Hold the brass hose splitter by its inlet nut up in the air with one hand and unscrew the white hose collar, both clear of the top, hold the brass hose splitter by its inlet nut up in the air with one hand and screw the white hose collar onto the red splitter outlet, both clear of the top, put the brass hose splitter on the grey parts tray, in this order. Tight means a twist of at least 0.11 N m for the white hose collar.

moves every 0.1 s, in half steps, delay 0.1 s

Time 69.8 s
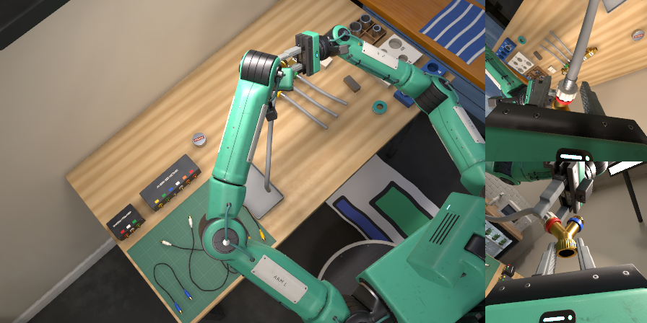C568 R497744414425466444496417556033e617808420 L497747398525592531403521514050e462737300

L512492497482504381500e458622518
L512488497484504381500
L510488497484504381500
L506486497482504381500
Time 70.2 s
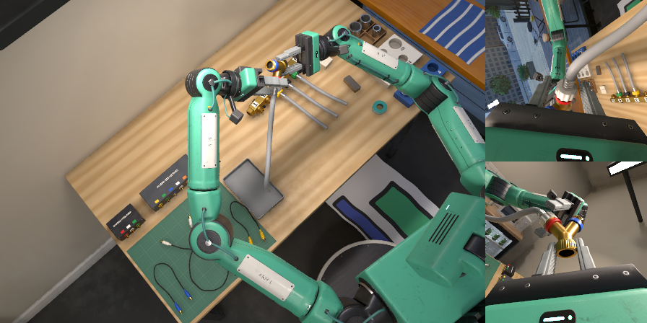C568 R497744414425466444496417556033e617808420 L499745397588544520454588509050e452762303

L502486498480504383500e488664501
L500486498482504387500e502662498
L500488498484502405500e514644497
L500494500488502425476e522618502
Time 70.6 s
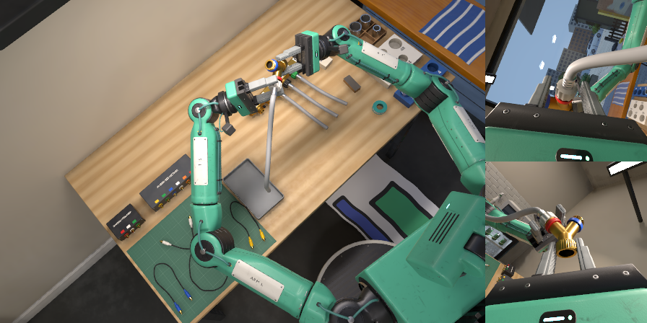C568 R497744414425466444496417556033e617807420 L499741397593467517534594496050e448795301

L502494500493502454500
L504500498
hold
L504500498500500502500
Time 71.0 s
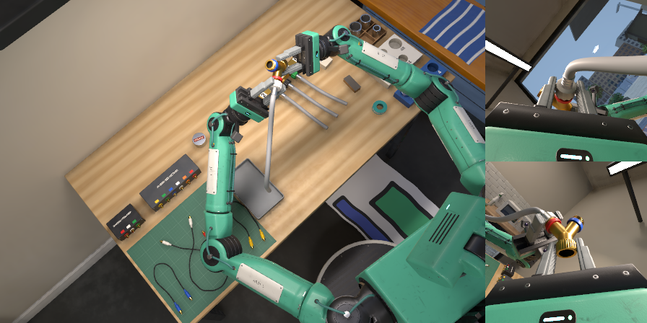C568 R497744414425465444496417556033e617808420 L498740398576437519565575491033e451811301

L506502497504500518491
L508502497506500538500
L510504497510500561500
L510508495512500579500
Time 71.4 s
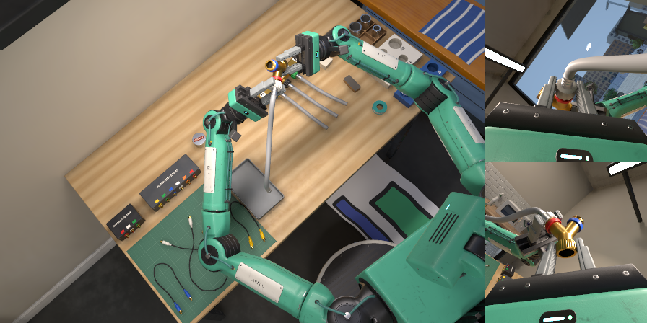C568 R497744414425465444497417556033e617808420 L498741398583447518555583493033e450805301

L510510497513498589500
L508512497514498595500e512364515
L506512497514498597500e521362512
L504512498514498599500e529368507
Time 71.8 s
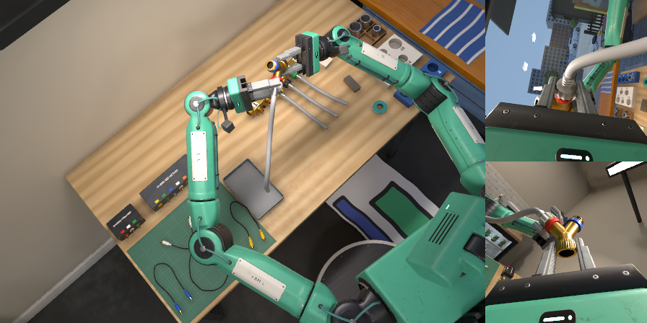C568 R497745414425465444496418557033e617808419 L499743397599504517496600503033e449779303

L500510498514496599500
L498510498512496597500
L496510498512496597500
L494508501512496599500
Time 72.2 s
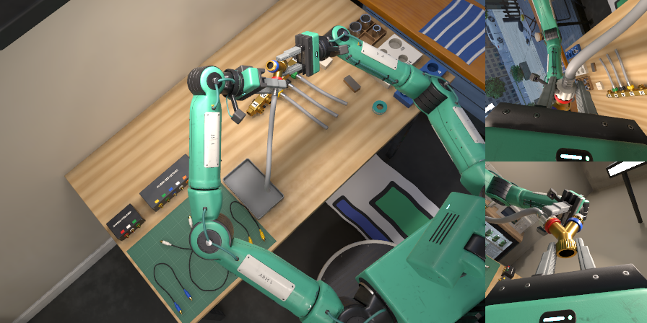C568 R497745414425465443496418556033e617808419 L499746398572565523432572512033e455754302

L492504501514496599500e547406487
L492502499514496597500
L490498499512494597500
L490496499512494597500
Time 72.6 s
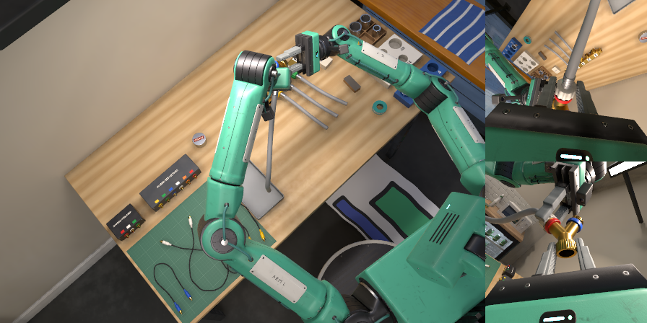C568 R498745414425465443496417556033e617808420 L497747398512594533401507514033e464734299

L490494501514496597500
L492490499514496595500
L492488499512494595500e569444505
L496486496512494595500
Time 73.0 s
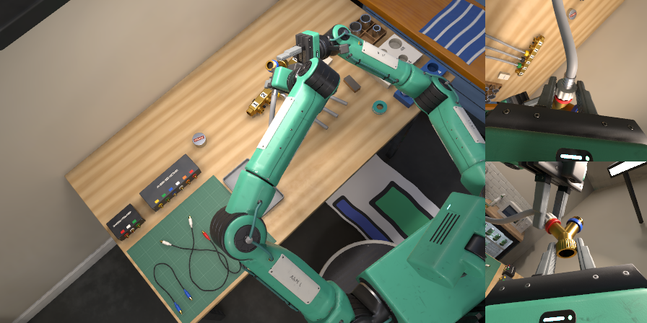C568 R498744414425466443496417556033e617807420 L494747399447574541421440508033e475720297

L498484498512496593500
L502484498511496587500
L502486496509496571500
L504488496508498556500
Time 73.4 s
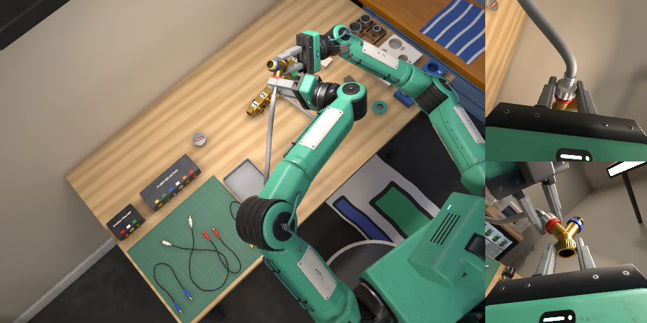C568 R498744414425465443496417556033e617808420 L493744399412520543477403498033e491710300

L504492496503500532500
hold
L504496496500500500500
hold
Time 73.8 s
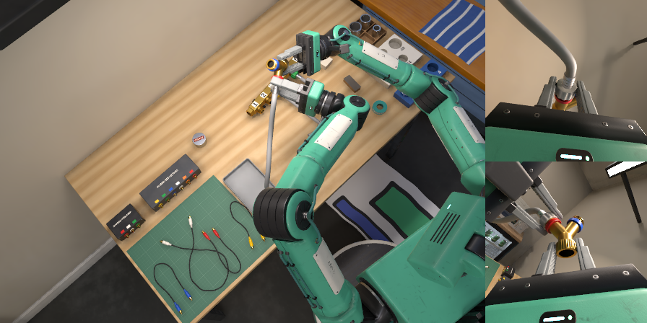C568 R498744414425464444496418557033e617808419 L493743399409495542503400495033e498708303

hold
hold
hold
hold
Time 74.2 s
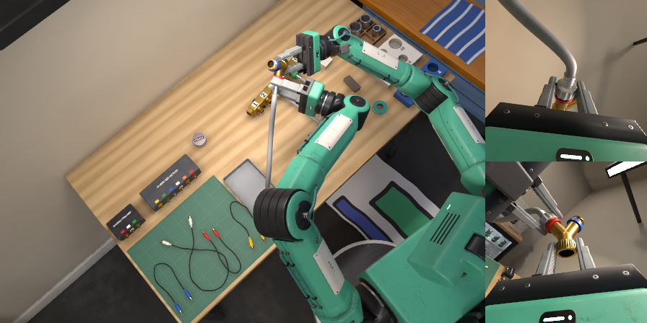C568 R498744414425464444496418557033e617808419 L493743399409495542503400495033e498708303

L504498496500500498517
hold
hold
hold
L500500498500500496500
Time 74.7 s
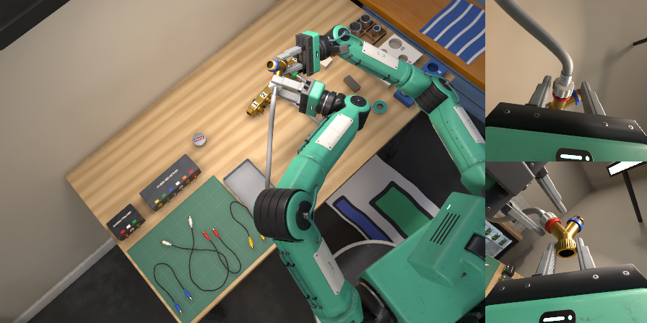C568 R498745414425466444496417556033e617808420 L493743399409495542503400495050e498708303

L498502498497502474500
L498506496494504446500
L497510494490504419500
L500512496488504399500
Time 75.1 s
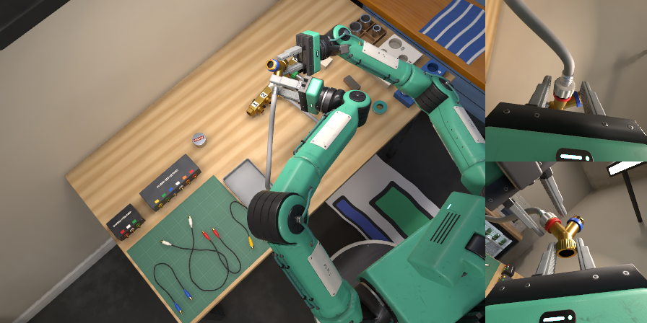C568 R498744414425465444496417556033e617808420 L493744399411513543484401498050e493709301

L504512496486506387500
L508512497484506383500
L510508497484506383500
L512506497484506383500
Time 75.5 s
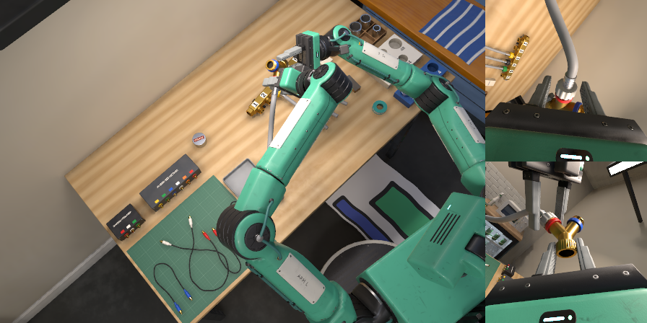C568 R498744414425466444496417556033e617808420 L495747399449576540419441508050e476719297

L514504495486506381500
L514500495484504381500
L514498497484504381500
L514494497484506381500e452616525
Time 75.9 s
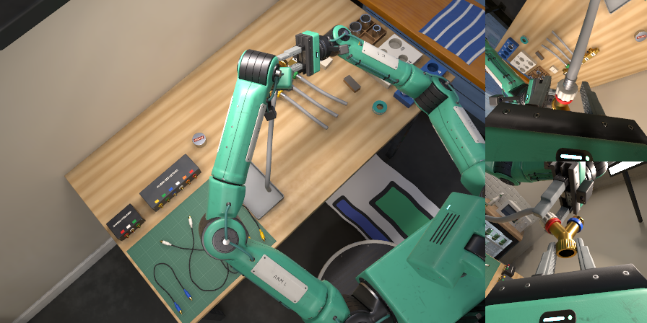C568 R497744414425466444496417556033e617808420 L497747398527591530404524513050e462737300

L512492497484504381500
L510488497482504383500
L508488497482504383500
L506488497482504381500e476660504
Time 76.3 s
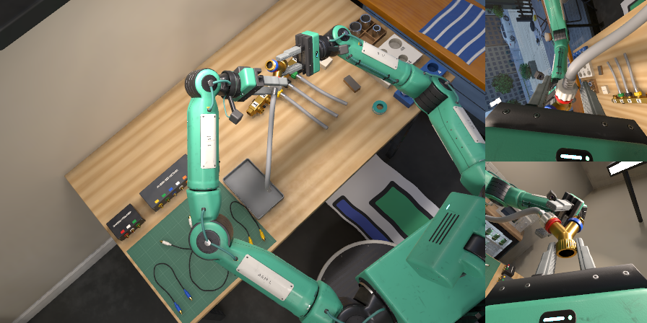C568 R497744414425466444496417556033e617808420 L499744398588542520455589509050e452763303

L502488498482504383500e487664495
L498488498483504389500e502660498
L498488498486504405500e516642498
L500496498488502427495
